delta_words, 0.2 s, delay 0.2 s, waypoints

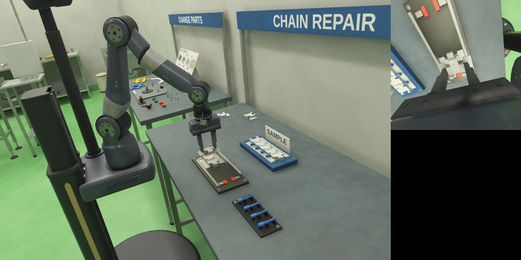R -31 522 970, 0 100 1, -96 0 -28, 41. Base. Camera 614, -6 41 91, 99 15 0

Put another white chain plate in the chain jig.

R right 26 down 33 near 48 ccw 4 close 10 B500500500
